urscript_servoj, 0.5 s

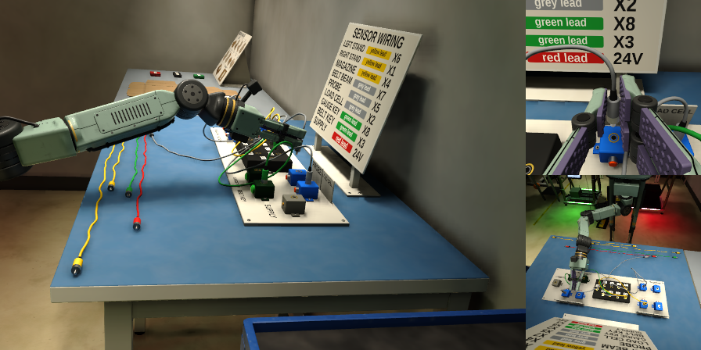R joints 59 91 -75 80 -123 37 32, 1016 -190 119, 96 3 -29, 3 -100 0, 11. Torso joints 518. Base. Camera 715 -1257 397, 21 92 -32, 98 -19 9
servoj([1.0218, 1.5855, -1.3120, 1.3876, -2.1469, 0.6415, 0.5538])
rq_move(231)
set_torso([0.518])
set_base([0.000, 0.000, 0.0000])

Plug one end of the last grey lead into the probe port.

servoj([1.0164, 1.4845, -1.2965, 1.4368, -2.4431, 0.5978, 0.7326])
rq_move(255)
set_torso([0.516])
set_base([0.000, 0.000, -0.0001])
